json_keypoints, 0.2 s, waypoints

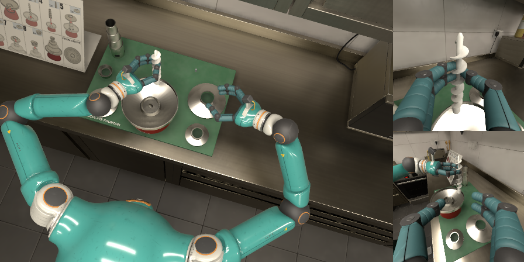R 529 -125 1175, 30 89 -34, 95 -32 0, 49, tips 0 -34 146, 12 33 146, -12 33 146. L 605 106 1134, 89 -43 -13, -44 -90 0, 3, tips 0 10 145, 12 -10 146, -12 -10 146. Base. Camera 85 -125 2090, 33 3 -94, 30 -95 8
{"right": {"points": [493.8, -231.8, 1215.9, 496.4, -113.7, 1175.2, 562.3, -135.7, 1174.9], "thumb": [0.0, -33.9, 145.7], "index": [11.5, 32.7, 146.4], "middle": [-11.5, 32.6, 146.4]}, "left": {"points": [497.4, 157.8, 1149.4, 599.5, 95.4, 1134.1, 609.6, 116.4, 1134.1], "thumb": [0.0, 10.1, 144.8], "index": [11.5, -10.3, 146.4], "middle": [-11.5, -10.2, 146.2]}, "base": [0.0, 0.0, 0.000]}

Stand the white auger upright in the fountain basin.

{"right": {"points": [493.2, -231.8, 1216.2, 495.7, -113.7, 1175.5, 561.8, -135.7, 1175.2], "thumb": [0.0, -34.2, 145.7], "index": [11.5, 32.5, 146.5], "middle": [-11.5, 32.9, 146.4]}, "left": {"points": [496.9, 157.7, 1149.4, 599.7, 96.9, 1134.4, 608.4, 114.9, 1134.4], "thumb": [0.0, -13.1, 132.6], "index": [11.5, 8.9, 137.0], "middle": [-11.5, 10.0, 135.9]}, "base": [-18.0, 0.0, 0.000]}
